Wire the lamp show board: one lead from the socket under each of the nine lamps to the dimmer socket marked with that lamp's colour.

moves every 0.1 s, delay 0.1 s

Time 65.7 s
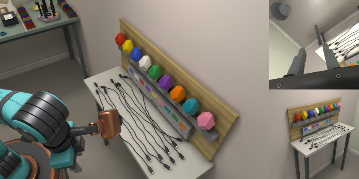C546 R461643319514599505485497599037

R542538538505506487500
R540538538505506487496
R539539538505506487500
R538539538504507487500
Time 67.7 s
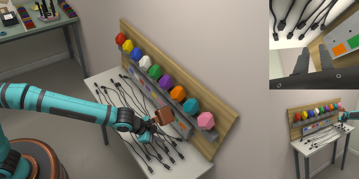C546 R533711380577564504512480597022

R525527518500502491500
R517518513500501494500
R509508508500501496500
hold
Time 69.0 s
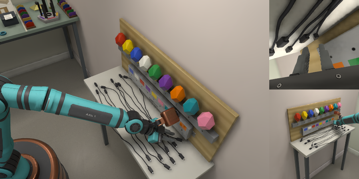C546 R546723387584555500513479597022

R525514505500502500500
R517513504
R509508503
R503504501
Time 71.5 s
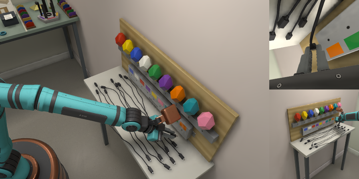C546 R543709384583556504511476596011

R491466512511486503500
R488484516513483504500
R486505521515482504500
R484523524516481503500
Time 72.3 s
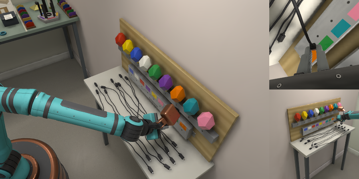C546 R535706396568554549481448583011

R489510525519484502500
R494506525517485503500
R499507527515486504500
R503506526511489503500
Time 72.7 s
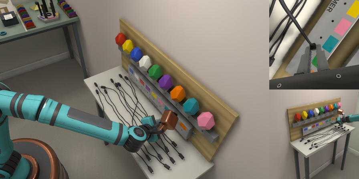C546 R531711404555543572468431565011

R505505521508493502500
R504502513504496501500
R502500507
hold
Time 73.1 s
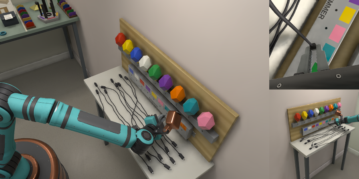C546 R533713412546536581464424554011

hold
hold
hold
hold
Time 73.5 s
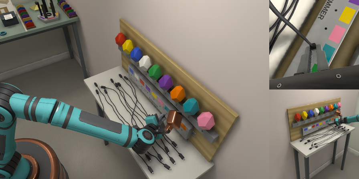C546 R533713412546536581464424554011

hold
R498498501
hold
hold
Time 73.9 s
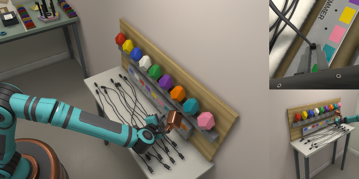C546 R533713412546536581464424554011

hold
R502499503
R505500506
R507500507
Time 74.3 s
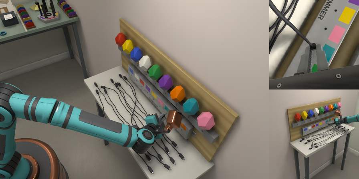C546 R533713413546536581464424554011

R507500507
R507499506
R507498506
R508499507
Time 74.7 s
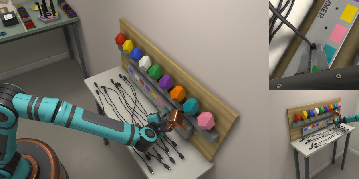C546 R535713415545536582464424554011

R509499508501502499500
hold
hold
R505500505
hold
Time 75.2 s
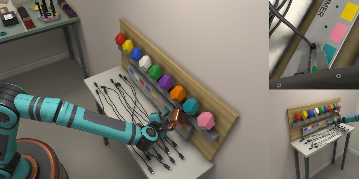C546 R537713415545536582465423554011

hold
R507500507
R508500508
hold
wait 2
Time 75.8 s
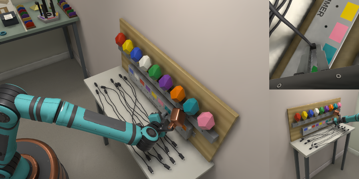C546 R537713415545536582465423554011

R503500504
R500499501500501499500
R499499501
R499499501500501499511
R499499502
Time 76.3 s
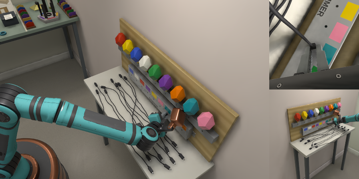C546 R537713415545536582465423554011

R499499502500500500500
hold
R498498499
R495497496
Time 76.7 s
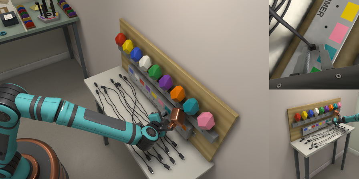C546 R537713416545536581465423554022

R491495492
R485491488499502499500
R482486485497505498500
R483482485494508497500
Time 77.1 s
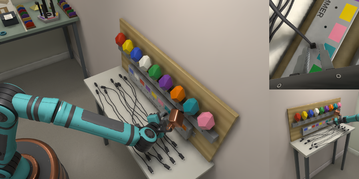C546 R535712413546536581465424554022

R486481486490512497503
R493488484487514499500
R498496481484515501500
R504505476483515503500
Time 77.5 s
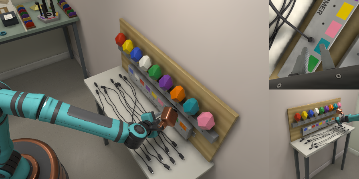C546 R530707408556542571470430565025

R506511473483515504500
R506512472483516505500
R506511472484516506503
R505508474485517506500
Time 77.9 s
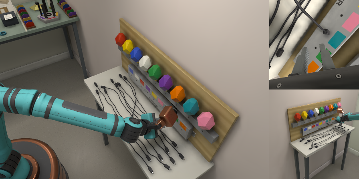C546 R532710399565557550486444582025

R505506474485517506500
R505504473486518505500
R506503471486519504500
R507503469486519502500
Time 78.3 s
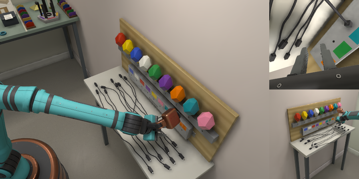C546 R534713390568569525507459591028

R509503468486519501500
R511504467486519499500
R512506466486519498500
R514508467486519496500
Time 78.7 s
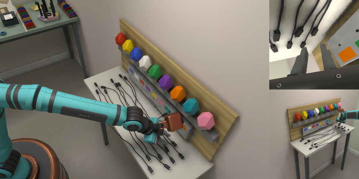C546 R537715379570572498528474592028

R515509469486518495500
R517510475486516493500
R517511482486514492500
R514509490488511493500
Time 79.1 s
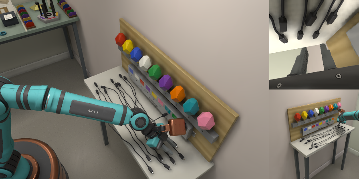C546 R543718368571565473546487588028

R510506495491507495500
R505502498
R501500500498501498500
hold
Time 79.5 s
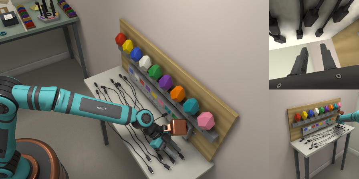C546 R547721365571557459554493584028

hold
hold
R505504501500502500500
R510509502500503500500
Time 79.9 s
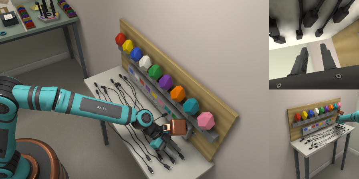C546 R548721365572556458554493584028

R517516504500504500500
R518518504499504500500
R514517503
R508512502500502500500
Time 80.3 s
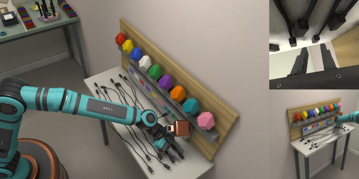C546 R553726366570556456557493582028

hold
hold
R499499500
R499499500500500500472
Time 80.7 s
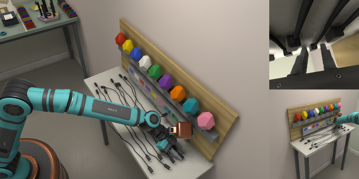C546 R555730367569556454559493580028

hold
hold
hold
R498496500
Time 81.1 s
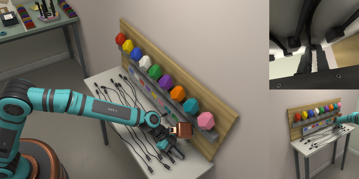C546 R555730367569556454559493580011

R495492499
R489483497499499500500
R481472495499498500500
R475460492498495501500
